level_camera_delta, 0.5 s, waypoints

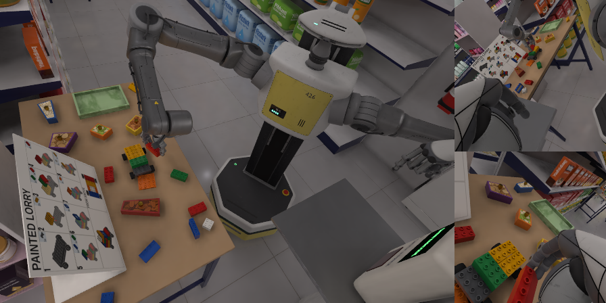R -155 750 586, 0 100 -1, -76 1 65, 57, tips 12 13 134, 25 87 136, 7 87 135, -11 47 60. L 622 489 396, 1 100 0, 100 -1 -9, 55, tips 11 -2 134, 16 -100 136, 7 -47 80, -11 -44 71. Base. Camera 867, 13 77 62, 99 -16 0

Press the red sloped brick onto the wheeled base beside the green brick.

R492498484501560500485t502537491i498480497m499481495r500500500 L500500500500500500499t500499500m500500500r500500499 B500500500
